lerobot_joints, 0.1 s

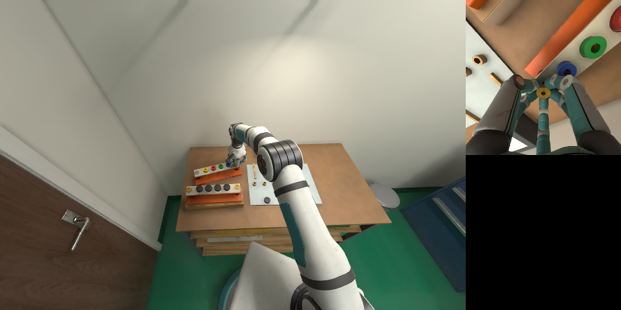R joints -39 63 61 0 56 11, 598 437 941, 0 0 -100, 89 47 0, 20, tips 0 -17 146, 17 -6 146, 11 15 146, -10 15 146, -17 -4 146. Torso joints 796. Base. Camera 15 220 1738, 60 25 -76, 39 -92 0
{"j1.pos": -39.1, "j2.pos": 63.2, "j3.pos": 60.7, "j4.pos": -0.2, "j5.pos": 56.0, "j6.pos": 11.4, "grip.pos": 12, "thumb_x.pos": 0.0, "thumb_y.pos": -17.4, "thumb_z.pos": 146.1, "index_x.pos": 16.8, "index_y.pos": -6.0, "index_z.pos": 146.0, "middle_x.pos": 10.6, "middle_y.pos": 14.8, "middle_z.pos": 145.8, "ring_x.pos": -9.8, "ring_y.pos": 14.7, "ring_z.pos": 146.0, "little_x.pos": -16.9, "little_y.pos": -4.0, "little_z.pos": 146.3, "t1.pos": 796.0, "forward.pos": 0.0, "left.pos": 0.0, "turn_left.pos": 0.0}

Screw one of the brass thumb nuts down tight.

{"j1.pos": -38.9, "j2.pos": 62.9, "j3.pos": 61.1, "j4.pos": 0.4, "j5.pos": 55.8, "j6.pos": 36.4, "grip.pos": 3, "thumb_x.pos": 0.0, "thumb_y.pos": -0.7, "thumb_z.pos": 136.2, "index_x.pos": -4.3, "index_y.pos": 3.0, "index_z.pos": 132.0, "middle_x.pos": -2.4, "middle_y.pos": -3.4, "middle_z.pos": 132.6, "ring_x.pos": 2.4, "ring_y.pos": -5.2, "ring_z.pos": 131.9, "little_x.pos": 7.0, "little_y.pos": -1.0, "little_z.pos": 131.3, "t1.pos": 796.0, "forward.pos": 0.0, "left.pos": 0.0, "turn_left.pos": 0.0}
